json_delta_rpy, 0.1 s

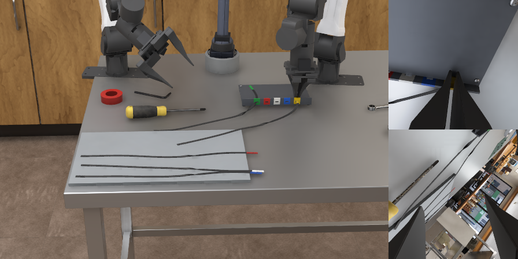R 253 -93 81, 46 75 -47, -42 65 63, 75. L 220 208 19, 17 2 -99, -12 99 -1, 6. Camera 1754 105 754, -87 -9 -48, -10 99 -1

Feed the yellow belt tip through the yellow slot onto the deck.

{"left": {"position": {"x": -0.1, "y": 0.0, "z": 0.0}, "rotation": {"roll": 0.1, "pitch": -0.6, "yaw": 0.3}, "grip": 0.06}}
